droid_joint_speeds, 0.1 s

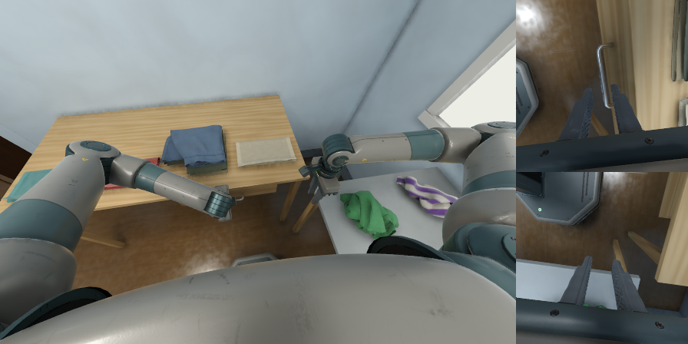R joints 66 59 -94 136 -113 83 -10, 371 -269 901, -7 0 -100, 100 -2 -7, 34. L joints 68 22 -122 123 27 -83 30, 444 78 795, 41 0 -91, 91 1 41, 31. Torso joints 812. Base. Head -9 57. Camera 124 -12 1523, 53 -8 -84, -15 -99 0

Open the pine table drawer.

[0.00, 0.00, 0.00, 0.00, 0.00, 0.00, 0.00, 0.73, -0.14, 0.00, -0.04, -0.25, -0.21, 0.14, 0.00, 0.76, 0.000, 0.000, 0.000, 0.00, 0.00, 0.00]
